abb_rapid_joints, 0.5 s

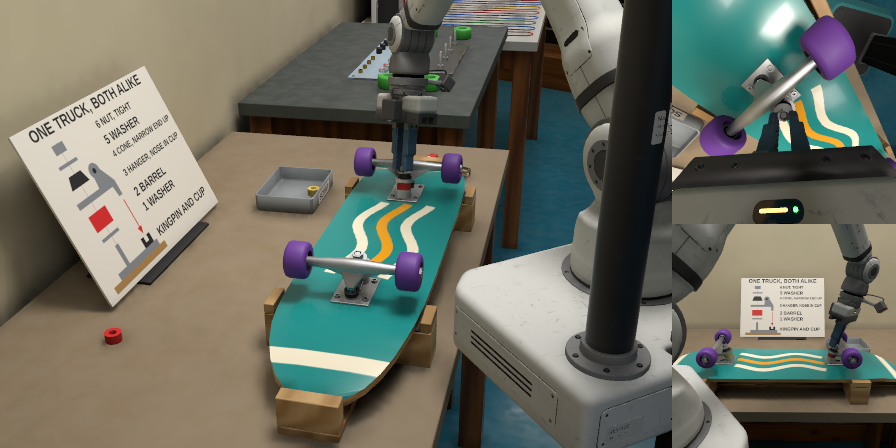R joints -2 36 102 13 54 70, 560 61 957, -19 17 -97, -96 -25 15, 13. Torso joints 553. Base. Camera -651 718 1489, 83 -36 -43, -41 -91 -3
MoveAbsJ [-2.4,36.4,101.6,12.7,53.5,70.0], vmax, fine, tool0;
g_MoveTo 13.0;
Set_torso [553.1];
Set_base [0.0,0.0,0.0];

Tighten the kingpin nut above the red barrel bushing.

MoveAbsJ [-2.3,36.7,101.2,12.8,53.5,93.2], vmax, fine, tool0;
g_MoveTo 28.4;
Set_base [-0.1,0.0,0.0];
